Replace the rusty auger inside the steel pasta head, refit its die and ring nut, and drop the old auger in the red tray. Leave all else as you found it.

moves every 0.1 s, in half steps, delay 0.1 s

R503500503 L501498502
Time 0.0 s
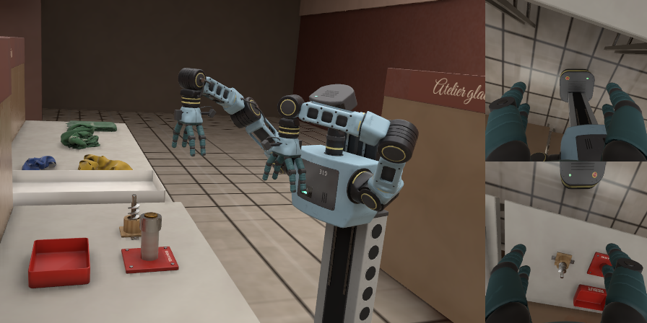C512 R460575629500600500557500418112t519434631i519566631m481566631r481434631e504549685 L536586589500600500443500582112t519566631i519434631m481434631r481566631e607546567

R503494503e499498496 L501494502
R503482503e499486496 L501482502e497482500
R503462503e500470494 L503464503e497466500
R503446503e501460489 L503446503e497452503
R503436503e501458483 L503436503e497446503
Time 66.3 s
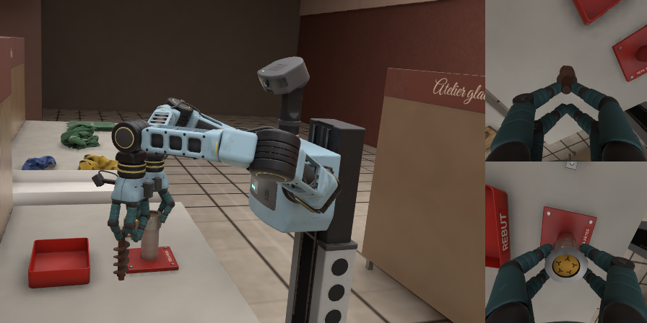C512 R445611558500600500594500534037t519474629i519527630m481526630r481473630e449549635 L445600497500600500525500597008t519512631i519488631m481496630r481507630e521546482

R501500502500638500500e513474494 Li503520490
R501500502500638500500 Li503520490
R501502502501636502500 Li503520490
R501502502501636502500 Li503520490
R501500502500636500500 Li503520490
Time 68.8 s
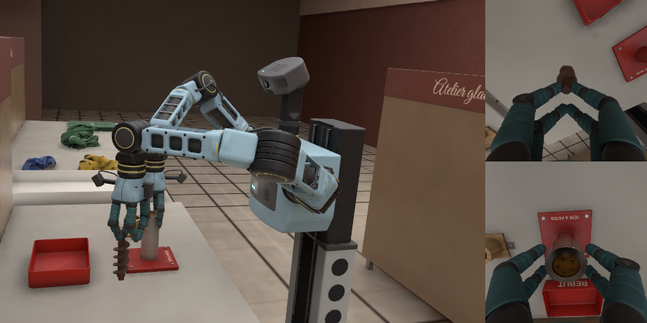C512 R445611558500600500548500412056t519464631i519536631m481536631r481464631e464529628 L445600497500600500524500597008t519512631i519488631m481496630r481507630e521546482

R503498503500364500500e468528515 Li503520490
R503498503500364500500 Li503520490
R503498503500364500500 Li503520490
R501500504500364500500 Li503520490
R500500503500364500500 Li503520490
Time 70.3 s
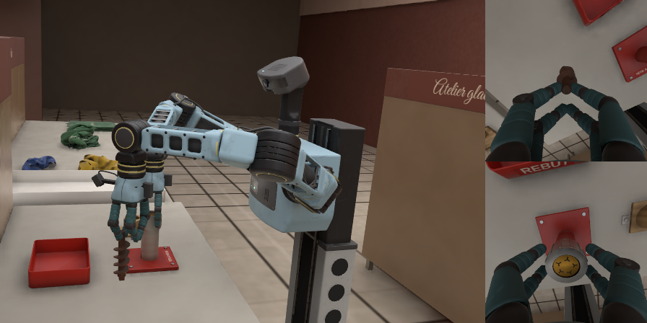C512 R445611558500600500473500596056t519464631i519536631m481536631r481464631e450546634 L445600497500600500524500597008t518512631i519488631m481496630r481507630e521546482

R503500503500364500500 Li503520490
R501500502498364501500 Li503520490
R501498502498362501500e491520502 Li503520490
R503498503500362500500 Li503520490
R503498503500362500500 Li503520490
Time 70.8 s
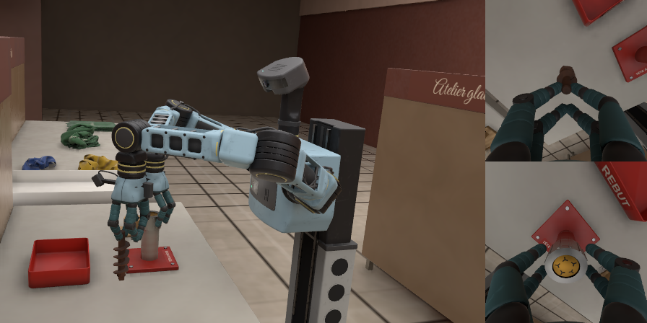C512 R445611558499600500402499518056t519464631i519536631m481536631r481464631e447552635 L445600497500600500524500597008t518512631i519488631m481496630r481507630e521546482

R503500503500364500500 Li503520490
R500500503500364500500 Li503520490
R500500503500364500500e494518500 Li503520490
R500498503500364500500 Li503520490
R503498503500364500500 Li503520490
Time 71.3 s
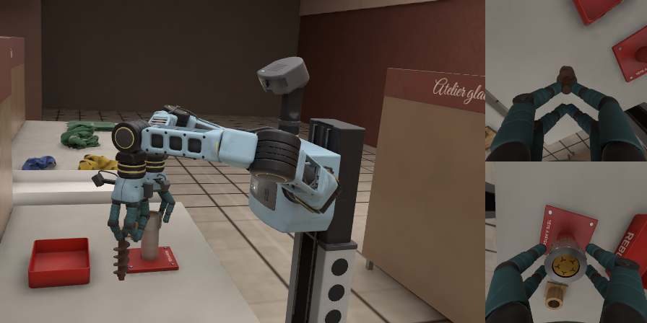C512 R445611558500600500432500427056t519464631i519536631m481536631r481464631e446556635 L445600497500600500524500597008t518512631i519488631m481496630r481507630e521546482

R503498503500370500500 Li503520490
R503500503501408502500 Li503520490
R501500502501450502500 Li503520490
Li503520490
R501498502 Li503520490
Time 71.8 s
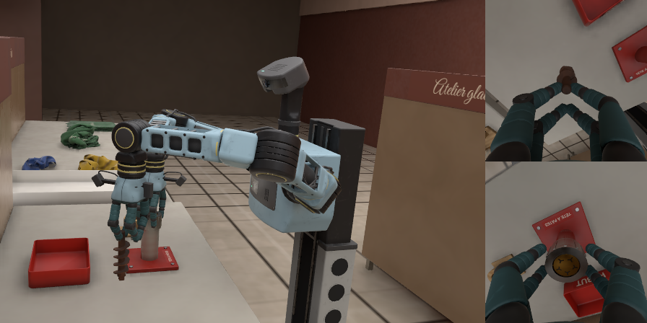C512 R445611558500600500495500400056t519464631i519536631m481536631r481464631e445559635 L445600497500600500524500597008t518512631i519488631m481496630r481507630e521546482

Li503520490
Li503520490
Rt500512500i500488500m500488500r500512500 Li503520490
Li503520490
R503498503t500505500i500495500m500496500r500504500 Li503520490
Rt500506498i500489497m500490497r500511497 Li503520490
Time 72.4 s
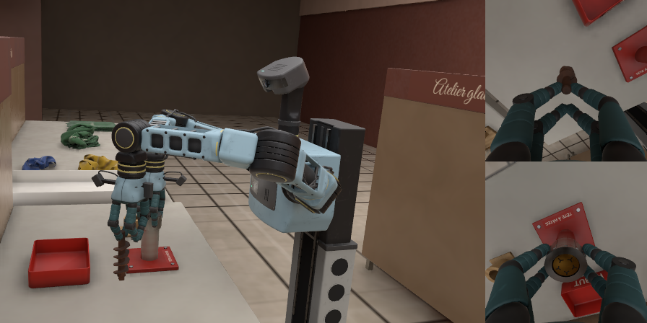C512 R445611558499600500497500400043t519471632i519530632m481529632r481471632e445559635 L445599497500600500524500597008t518512631i519488631m481496630r481507630e521546482

Rt500517494i500472490m500473490r500527490 Li503520490
Rt500527489i500459480m500460480r500540480 Li503520490
Rm500461481 Li503520490
Li503520490
R503496503500524500500 Li503520490
R503496503500568500500 Li502520490
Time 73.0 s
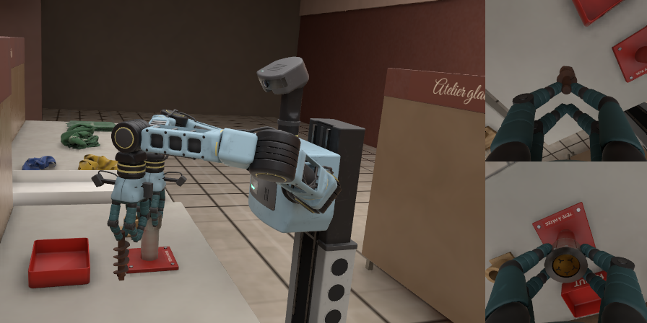C512 R445611558499600500496500400038t520474630i519527630m481526630r481474630e445559635 L445600497500600500524500597008t518512631i519488631m481496630r481507630e521546482

R501496502500606500500 Li502520490
R501496502500628500500 Li502520490
R501496502499634498500 Li502520490
R501496502500636500500 Li502520490
R501496502500638500500 Li502520490
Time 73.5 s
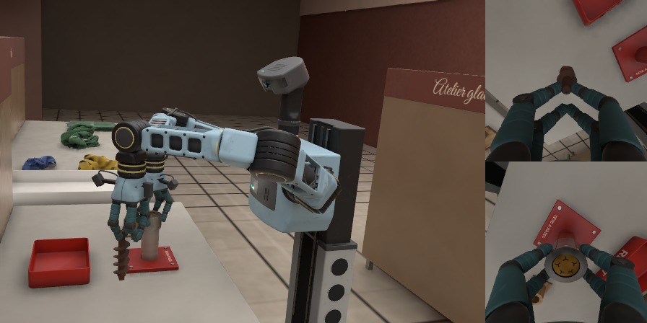C512 R445612558500600500426500433038t520474630i519527630m481526630r481474630e446557635 L445599497500600500524500597008t518512631i519488631m481496630r481507630e521546482

R503496500500638500500 Li502520490
R501496502498638501500e507478499 Li502520490
R501496502498636501500 Li502520490
R501496502500636500500 Li502520490
R501496502499636498500 Li502520490
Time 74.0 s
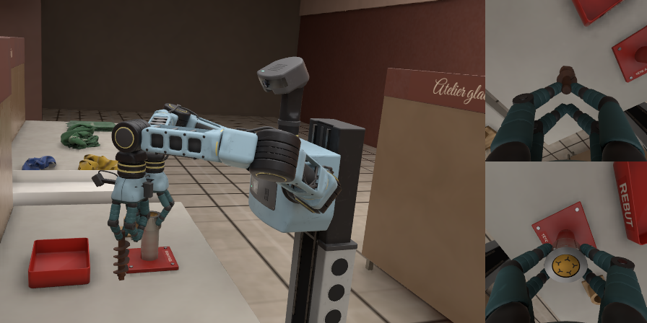C512 R445612558500600500401500517037t520474630i519527630m481526630r481474630e447554635 L445599497500600500524500597008t518512631i519488631m481496630r481507630e521546482

R501496502500638500500e509478498 Li502520490
R501496502498638501500 Li502520489
R501496502498636501500 Li502520490
R501496502498636501500 Li502520490
R501496502500636500500e513474494 Li502520490
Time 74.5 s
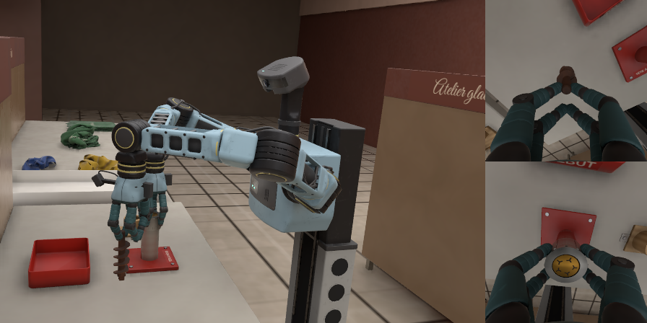C512 R445612558500600500471500596037t520474630i519527630m481526630r481474630e449549635 L445600497500600500524500597008t518512631i519488631m481496630r481507630e521546482

R501496502500638500500 Li502520490
R500496503500638500500 Li502520490
R500496503498638501500 Li502520490
R500496503498636501500 Li502520490
R500496503500636500500e518470490 Li502520490
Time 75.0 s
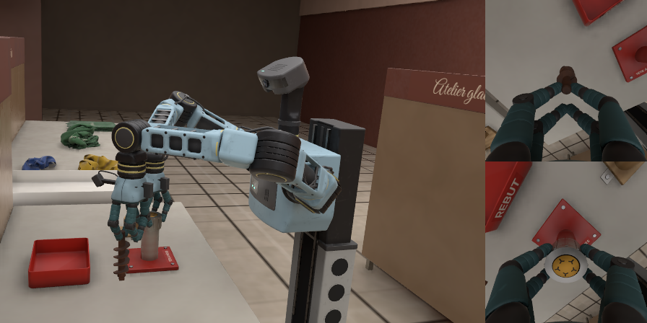C512 R445612558500600500566500575037t520474630i519527630m481526630r481474630e452543634 L445600497500600500524500597008t518512631i519488631m481496630r481507630e521546482

R500496503500636500500 Li502520490
R500496503500638500500 Li502520490
R501496502500638500500t498524491i501461481m501462481r501538481 Li502520490
R503496503500638500500i501461481m501462481r501538481 Li502520490
R503496503500636500500i501461481m501462482r501538481 Li502520490
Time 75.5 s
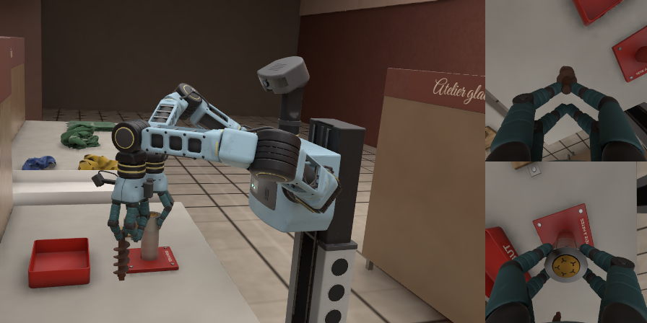C512 R445612558500600499599500484038t520474630i519527630m481526630r481474630e456537632 L445600497500600500524500597008t518512631i519488631m481496630r481507630e521546482

R503496503500636500500i501461481m501462481r501538481 Li502520490
R503496503500636500500i501461481m501462481r501538481e533468480 Li502520490
R503496503500636500500i501461481m501462481r501538481 Li502520490
R503496503500636500500i501461481m501462481r501538481 Li501520490
R504498502500636500500i502461481m502462482r502538481e548466467 Li501520490
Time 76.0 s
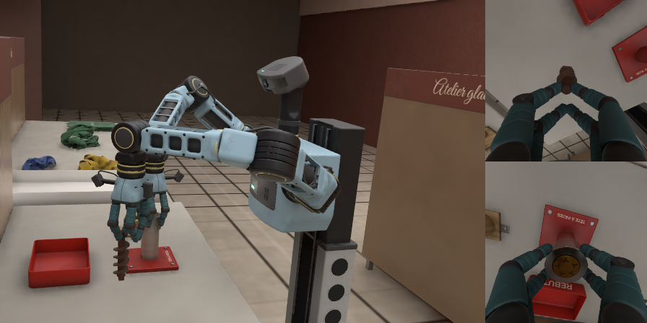C512 R445612558500600500549500413038t520473630i519527630m481526630r481474630e461531629 L445600497500600500524500597008t518512631i519488631m481496630r481507630e521546482

R503498503500614500500i502461481m502462482r502538481e563460456 Li501520490
R501496502500570500500i502461481m502462481r502538481 Li501520490
R501496502500532500500i502461481m502462481r502538481 Li501520490
Ri502461481m502462481r502538481 Li501520490
Ri502461481m502462482r502538481 Li501520490
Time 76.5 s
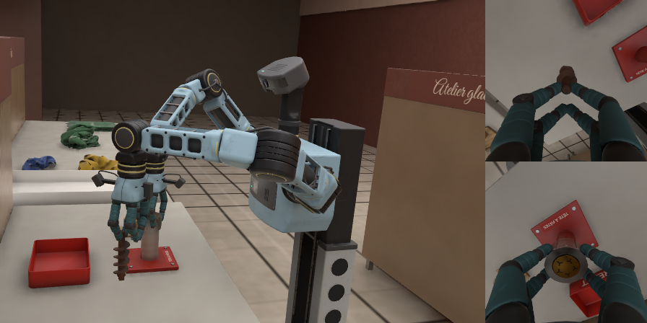C512 R445612558500600500480500402038t520473630i519527630m481526630r481474630e471525623 L445600497500600500524500597008t518512631i519488631m481496630r481507630e521546482

Ri502461481m502462482r502538481 Li501521490
Rt499518494i501469488m501470488r501530488 Li501521490
Rt500506498i501489497m501489497r501511497 Li501520490
R503496503t500499500i500501500m500501500r500499500 Li501521489
Rt500497500i500503500m500503500r500497500
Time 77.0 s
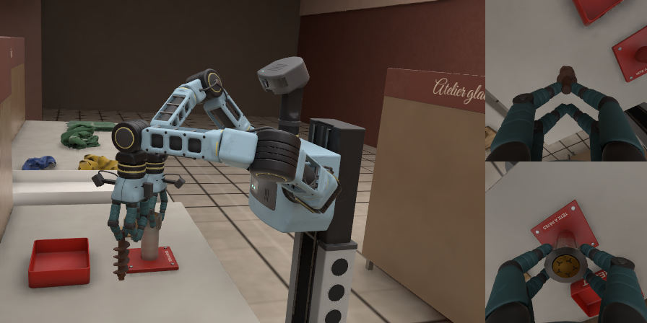C512 R445612558500600500480500402040t520472630i519528630m481527630r481472631e471525623 L445600497500600500524500597008t518512631i519488631m481496630r481507630e521546482

Rt500496500i500505500m500505500r500496500
Rt499494500i500507500m500507500r500493500
Rt499494501i500506500m500507500r500493500
Rt499497501i500503500m500504500r500496500
Rm500502501
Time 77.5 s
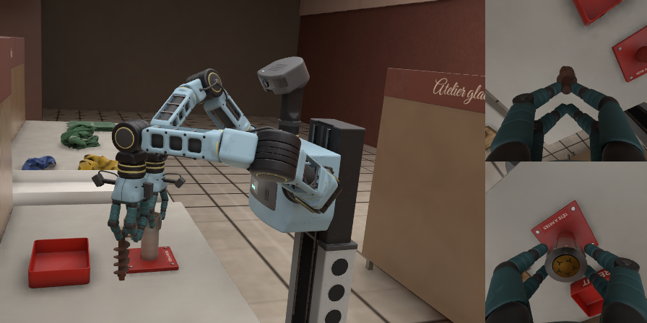C512 R445612558500600500480500402053t519465630i519535631m481534630r481466631e471524623 L445600497500600500524500597008t518512631i519488631m481496630r481507630e521546482

hold
R503498503500492500500
R503498503500454500500
R503498503500412500500m500499500
R500500503500382500500
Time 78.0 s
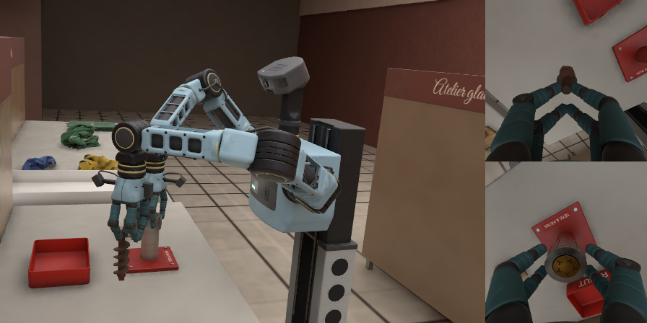C512 R445612558500600500494500400055t519465631i519536631m481536631r481464631e470525624 L445600497500600500524500597008t518512631i519488631m481496630r481507630e521546482

R500500503498368501500
R500500503498366501500
R503498503500364500500
R503498503501364502500e468530515
R503498503500364500500
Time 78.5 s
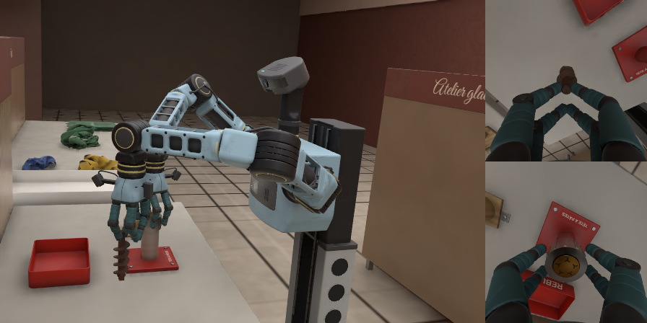C512 R445612558500600500584500446055t519465631i519536631m481536631r481464631e461532629 L445600497500600500524500597008t518512631i519488631m481496630r481507630e521546482

R500498503500364500500
R500500503500364500500
R500500503498364501500
R503500503498364501500e478528508
R503498503500364500500
